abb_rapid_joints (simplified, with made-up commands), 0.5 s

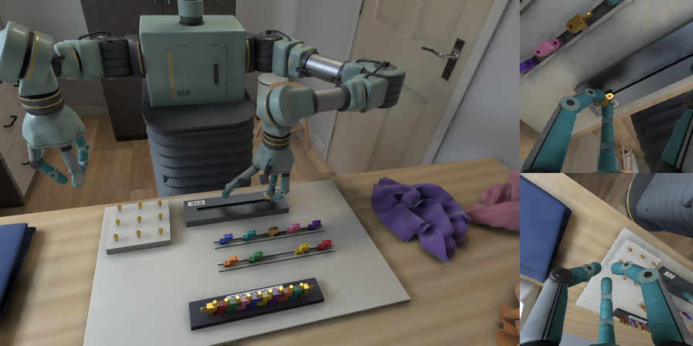R joints 104 57 -82 115 -122 131 104, 417 -285 165, 0 0 -100, 1 100 0, 18, tips 0 -17 146, 14 9 146, -14 9 146. L joints 94 35 -92 118 -121 108 -43, 423 129 50, 0 0 -100, -2 -100 0, 74, tips 0 111 126, 11 -4 147, -11 -4 147. Torso joints 245. Base. Camera 987 -84 584, -75 24 -62, 26 96 6
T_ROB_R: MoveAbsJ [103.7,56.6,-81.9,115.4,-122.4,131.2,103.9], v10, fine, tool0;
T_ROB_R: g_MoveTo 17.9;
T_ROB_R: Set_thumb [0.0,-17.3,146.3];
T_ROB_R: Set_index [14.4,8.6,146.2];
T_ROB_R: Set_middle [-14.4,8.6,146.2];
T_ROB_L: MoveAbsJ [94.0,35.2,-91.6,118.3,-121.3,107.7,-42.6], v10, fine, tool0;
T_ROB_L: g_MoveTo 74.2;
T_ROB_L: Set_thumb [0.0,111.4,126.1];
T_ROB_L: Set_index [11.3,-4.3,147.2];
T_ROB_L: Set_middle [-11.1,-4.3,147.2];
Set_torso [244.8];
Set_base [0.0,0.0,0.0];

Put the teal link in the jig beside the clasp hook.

T_ROB_R: g_MoveTo 18.2;
T_ROB_R: Set_thumb [0.0,-17.5,146.0];
T_ROB_R: Set_index [14.7,8.9,146.3];
T_ROB_R: Set_middle [-14.7,8.9,146.3];
T_ROB_L: MoveAbsJ [94.0,35.2,-91.6,118.3,-121.4,107.7,-42.6], v10, fine, tool0;
T_ROB_L: g_MoveTo 86.0;
T_ROB_L: Set_thumb [0.0,112.6,125.4];
T_ROB_L: Set_index [18.5,-9.3,147.0];
T_ROB_L: Set_middle [-18.2,-9.4,147.0];
Set_base [0.1,0.0,0.0];
